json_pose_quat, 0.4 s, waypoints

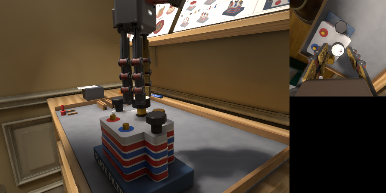R 483 26 180, -1 0 -100, 70 71 -1, 53. Camera 350 -313 252, 38 90 -23, 92 -39 -4
{"arm": {"position": [0.483, 0.026, 0.180], "rotation": [0.002, -0.380, -0.925, 0.002], "gripper": 0.053}}

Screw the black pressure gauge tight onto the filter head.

{"arm": {"position": [0.484, 0.026, 0.179], "rotation": [-0.001, -0.380, -0.925, 0.000], "gripper": 0.034}}
